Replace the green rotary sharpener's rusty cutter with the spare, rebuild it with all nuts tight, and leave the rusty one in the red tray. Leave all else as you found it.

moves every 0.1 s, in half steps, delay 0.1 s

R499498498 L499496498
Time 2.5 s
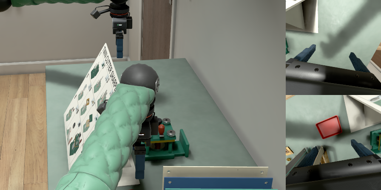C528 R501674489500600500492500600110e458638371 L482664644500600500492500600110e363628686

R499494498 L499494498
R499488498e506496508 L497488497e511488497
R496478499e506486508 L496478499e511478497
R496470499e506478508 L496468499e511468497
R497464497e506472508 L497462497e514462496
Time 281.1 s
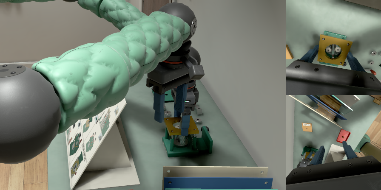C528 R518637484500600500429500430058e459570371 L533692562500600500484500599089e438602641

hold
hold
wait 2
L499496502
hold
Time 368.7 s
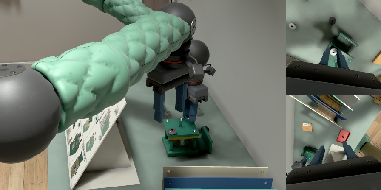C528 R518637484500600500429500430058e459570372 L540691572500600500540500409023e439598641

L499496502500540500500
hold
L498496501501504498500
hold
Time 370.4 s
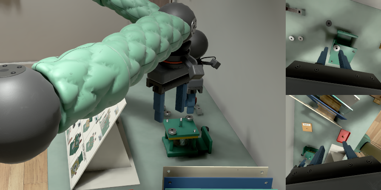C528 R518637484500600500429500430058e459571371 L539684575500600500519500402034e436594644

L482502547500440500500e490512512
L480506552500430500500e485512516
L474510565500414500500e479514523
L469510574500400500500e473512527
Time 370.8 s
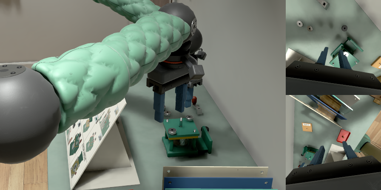C528 R518637484500600500429500430058e459571371 L535684586500600500564500423034e431594650

L467512582500392500500e465514533
L466512584500388500500e463514533
L468512580500390500500e469512526
L471508577500396500500e472508523
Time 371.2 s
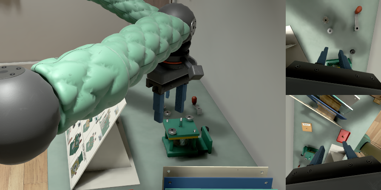C528 R518637484500600500429500430058e459571371 L529688603500600500600500490034e422595659

L474510567500410500500e478512518
L476510558500422500500e481516513
L482504545500434500500e489512507
L484508541500442500500e493510504
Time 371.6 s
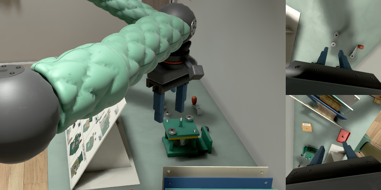C528 R518636484500600500429500430058e459571371 L524690617500600500587500550034e413595666

L483524535502452501500e498520499
L486528531500460500500e506520495
L491534516500476500500
L496528505
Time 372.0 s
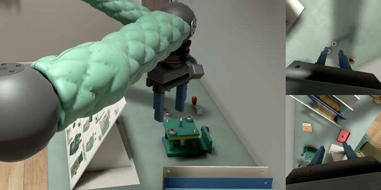C528 R518637484500600500429500430058e459571371 L522696624500600500566500575034e410597668

L499514496
hold
hold
hold
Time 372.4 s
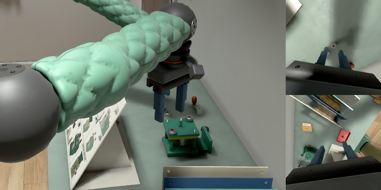C528 R518637484500600500429500430058e459571371 L522699624500600500565500576034e410599668

hold
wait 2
L496512499
L496530499
L496542499
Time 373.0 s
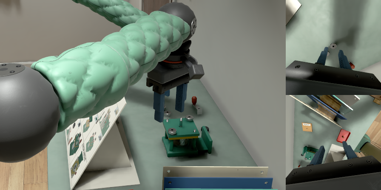C528 R518637484500600500429500430058e459571371 L522700624500600500565500576034e410599668

L498540499
L496534499
L496526499
L499510498
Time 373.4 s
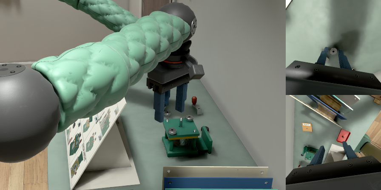C528 R518637484500600500429500430058e459571371 L521710624500600500565500576034e411603667

hold
hold
L498496499500500500484
hold
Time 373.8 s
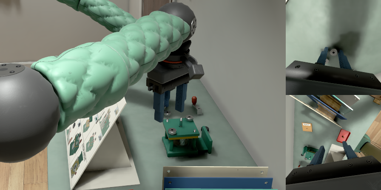C528 R518637484500600500429500430058e459571371 L521711624500600500565500576034e411604666

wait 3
L499496498500500500492
hold
hold
L499478496500496500500e516494488
L501456490500490500500
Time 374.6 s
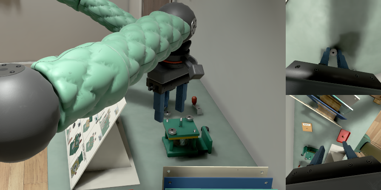C528 R518637484500600500429500430058e459571371 L521711624500600500565500576023e411604666

L507436471502470501500
L512428447502446501500
L521434423500422500500e546486466
L526448412500410500500e557492455
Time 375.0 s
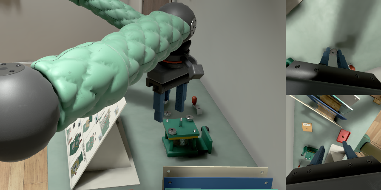C528 R518637484500600500429500430058e459571371 L523700619500600500547500588023e413600666

L526456406500402500500e564494448
L526458406500400500500e559496449
L529456404498398499500e563496444
L526458406498398499500e564500440
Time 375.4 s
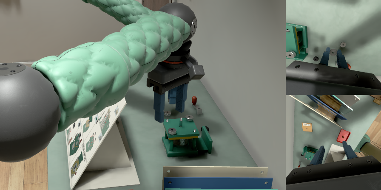C528 R518637484500600500429500430058e459571371 L528692603500600500490500600023e422596659

L526456406500398500500e560496439
L526458406500400500500e561498435
L529456402500396500500e563498429
L527456402500394500500e562494427
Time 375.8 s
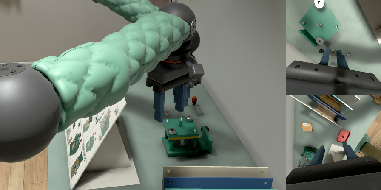C528 R518637484500600500429500430058e459571372 L535683581500600500421500562023e432593649

L527466402501394498500e560502424
L527478404501398498500e560504420
L521506423500418500500
L514534452500448500500
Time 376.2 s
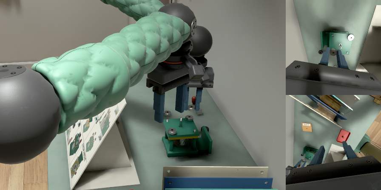C528 R518637484500600500429500430058e459571371 L540677564500600500400500501023e442592637

L501556484500478500500
L499544498
L498522501499498498500
hold
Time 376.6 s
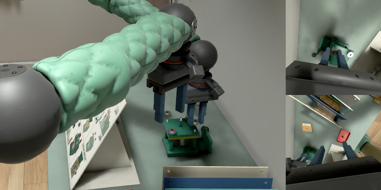C528 R518637484500600500429500430058e459570371 L543685555500600500405500469023e446596631

hold
hold
hold
hold
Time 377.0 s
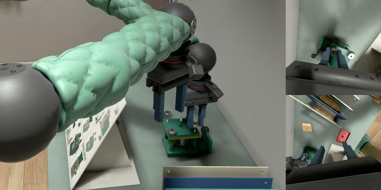C528 R518637484500600500429500430058e459570371 L543687555500600500405500468023e445597631

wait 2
L498496499
hold
L498500499
L498504499
L498508499
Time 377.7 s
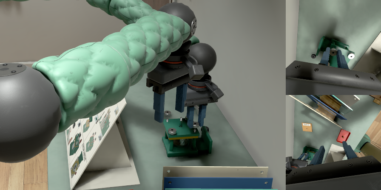C528 R518637484500600500429500430058e459570371 L543687555500600500405500468023e446597631

L498506499
L498506499
L498506499
L496506501
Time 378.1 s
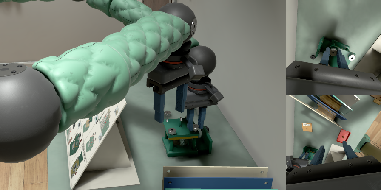C528 R518637484500600500429500430058e459570371 L543689555500600500405500468023e446598630

L498506501
hold
L498496501
hold
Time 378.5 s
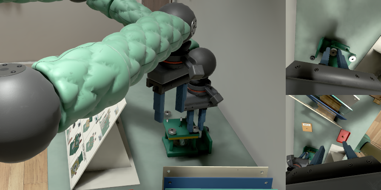C528 R518637484500600500429500430058e459570371 L543690555500600500405500468023e446599630

hold
hold
hold
hold
L498496501502544501504
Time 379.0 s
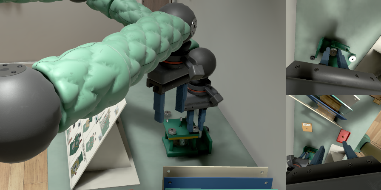C528 R518637484500600500429500430058e459570371 L543690555500600500405500468023e446599630

L496498501502590501500e513512479
L496498501500612500500
L496498501500616500500e512510481
L498498501500614500500
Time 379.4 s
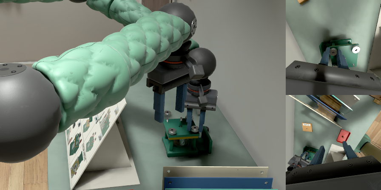C528 R518637484500600500429500430058e459570371 L543690555500600500402500518023e446599630

L498498501500614500500e512508481
L497498503500616500500
L497498503500614500500e509510484
L497498503500616500500
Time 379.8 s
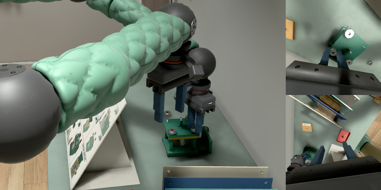C528 R518637484500600500429500430058e459570371 L543690555500600500445500584023e446599630

L498498501500616500500e510508482
L498498501501616498500
L498498501501616498500e509510484
L498498501500616500500
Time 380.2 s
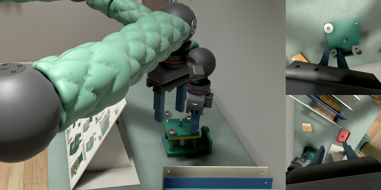C528 R518637484500600500429500430058e459570371 L543690555500600500524500597023e446599631

L498498501502614501500e513510479
L498498501502614501500
L498498501500614500500e512508481
L498498501500616500500
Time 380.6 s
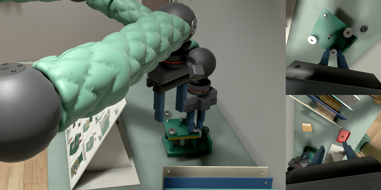C528 R518637484500600500429500430058e459570371 L543690555500600500592500540023e446599630

L498498501500614500500e512510481
L498498499500616500500
L498498499500614500500e513510479
L498498499500614500500
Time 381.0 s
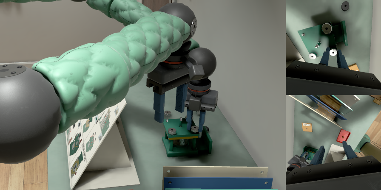C528 R518637484500600500429500430058e459570371 L543690555500600500592500461023e446599630

L498498499500616500500e513510479
L498498499500616500500
L498498499500612500510e507512483
L496496501500578500508
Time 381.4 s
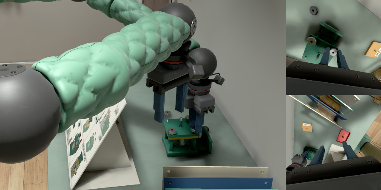C528 R518637484500600500429500430058e459570371 L543690555500600500534500406023e446598630

L496496501500532500500
L496496501500470500500
L498496499501420498500e509510484
L498496499501392498500
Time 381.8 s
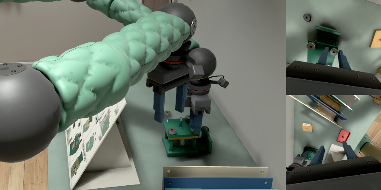C528 R518637484500600500429500430058e459570371 L543690555500600500526500404031e446599630

L498496499500386500500e510510482
L498496499500386500500
L498496499500386500500e510510482
L496498499500384500500
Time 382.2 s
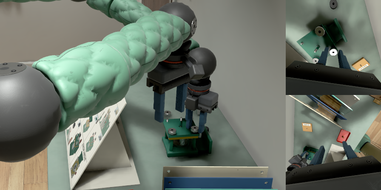C528 R518637484500600500429500430058e459570371 L543690555500600500582500443031e446598630

L498496499500386500500e510510482
L498496499500384500500
L498496501500384500500e512510481
L496498501500386500500
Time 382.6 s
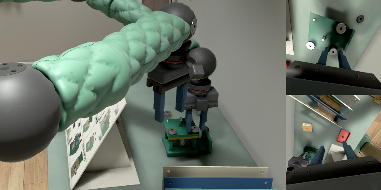C528 R518637484500600500429500430058e459570371 L543690555500600500595500531031e446599630

L498496499500386500500e510510482
L498496499500386500500
L498496499500386500500e510510482
L498498501500386500500
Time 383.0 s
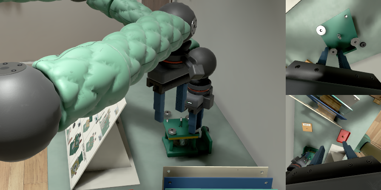C528 R518637484500600500429500430058e459570371 L543690555500600500551500586031e446599630

L498496499500386500500e512512481
L498498501500386500500
L498496499501384498500e509512484
L498496501500386500500
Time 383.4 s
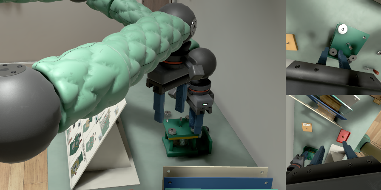C528 R518637484500600500429500430058e459570371 L543690555500600500463500593031e446599630

L496496499500384500500e510510482
L496498501500386500500
L498496499501384498500e512510481
L498498499500386500500
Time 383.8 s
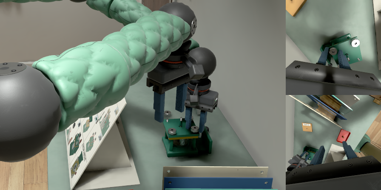C528 R518637484500600500429500430058e459570371 L543690555500600500411500545031e446599630

L498496499500386500488e510512482
L498498499500414500500
L498496499500456500500
hold
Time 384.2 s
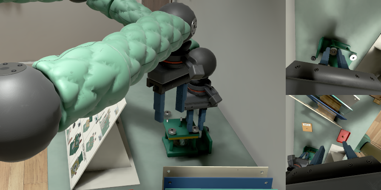C528 R518637484500600500429500430058e459570371 L543690555500600500404500473024e446599630

hold
L498498499500530500494
L498498499500574500500e507508485
L498498499500604500500
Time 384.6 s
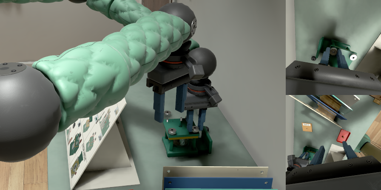C528 R518637484500600500429500430058e459570371 L543690555500600500403500474023e446600630

L498498499500614500500e510508482
L498498499500614500500
L496498499500616500500e507510485
L496498501500614500500
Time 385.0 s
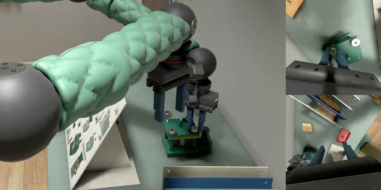C528 R518637484500600500429500430058e459570371 L543690555500600500418500557023e446599630

L496498501500616500500e509510484
L496498501500614500500
L496498501500614500500e512510481
L496498501500616500500
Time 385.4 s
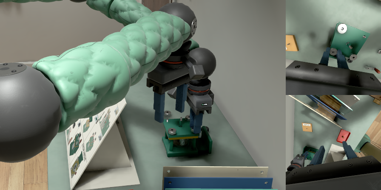C528 R518637484500600500429500430058e459570371 L543690555500600500475500597023e446599630

L496498501499616502500e510510482
L496498501502616501500
L496498501502614501500e510510482
L498498501500614500500
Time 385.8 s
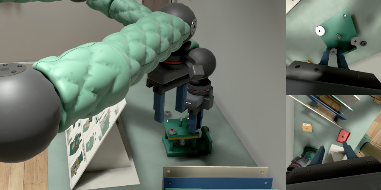C528 R518637484500600500429500430058e459570371 L543690555500600500563500578023e446599630

L498498501500614500500e512510481
L498498501500616500500
L498498501502616501500e513508479
L498498501502612501500
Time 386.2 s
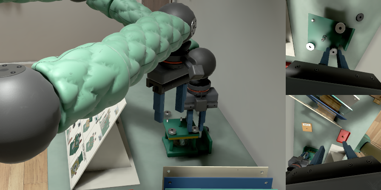C528 R518637484500600500429500430058e459570371 L543690555500600500600500508023e446599630

L498498501500614500500e510512482
L498498501500614500500
L498498501500614500500e512508481
L498498501500616500500
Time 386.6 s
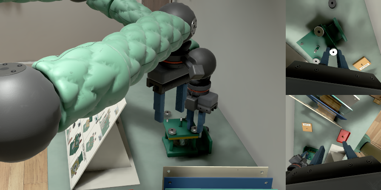C528 R518637484500600500429500430058e459570371 L543690555500600500581500441023e446599630

L498498501500616500500e512510481
L498498501500594500510
L498498501500552500508
hold
